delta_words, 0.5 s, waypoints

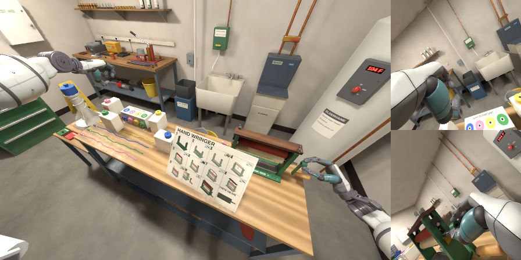R 570 592 358, -89 10 45, 40 -32 86, 15, tips 21 39 153, 34 73 154, 10 76 154. L -503 322 768, 11 91 40, -25 42 -87, 16, tips 24 -33 133, 25 -84 135, 8 -54 93. Base. Camera 728, 0 69 72, 100 0 0

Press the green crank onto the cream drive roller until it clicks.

R left 10 down 6 near 1 tipnear 2 ccw 1 tipleft 3 close 15t504533488i497484494m498482490 L right 0 open 1t500501500i500500500m500500500 B500500500
